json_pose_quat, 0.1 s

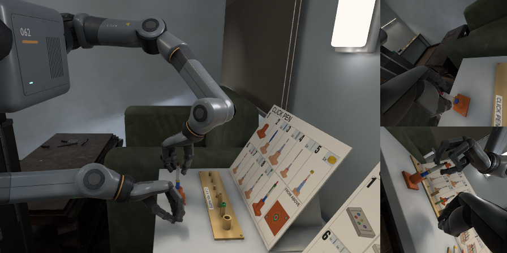R 468 -121 52, 56 -13 -82, 74 52 42, 0, tips 17 41 123, 24 52 124, 6 50 124, -13 51 121. L 471 25 115, 0 0 -100, 83 -56 0, 23, tips 17 -27 123, 25 -66 125, 6 -66 124, -13 -41 61. Base. Camera 503 -678 466, 0 95 -30, 100 1 3
{"right": {"position": [0.468, -0.121, 0.052], "rotation": [0.288, 0.481, 0.824, 0.087], "gripper": 0.000, "thumb": [0.017, 0.041, 0.123], "index": [0.024, 0.052, 0.124], "middle": [0.006, 0.050, 0.124], "ring": [-0.013, 0.051, 0.121]}, "left": {"position": [0.471, 0.025, 0.115], "rotation": [0.001, -0.882, -0.471, 0.001], "gripper": 0.023, "thumb": [0.017, -0.027, 0.123], "index": [0.025, -0.066, 0.125], "middle": [0.006, -0.066, 0.124], "ring": [-0.013, -0.041, 0.061]}, "base": [0.000, 0.000, 0.000]}

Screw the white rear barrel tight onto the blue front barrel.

{"right": {"thumb": [0.017, 0.043, 0.123], "index": [0.024, 0.050, 0.123], "middle": [0.006, 0.050, 0.123], "ring": [-0.013, 0.052, 0.121]}, "left": {"position": [0.471, 0.026, 0.115], "rotation": [0.001, -0.739, -0.674, 0.002], "gripper": 0.024, "thumb": [0.016, -0.026, 0.123], "index": [0.026, -0.067, 0.125], "middle": [0.006, -0.067, 0.124], "ring": [-0.013, -0.040, 0.066]}}
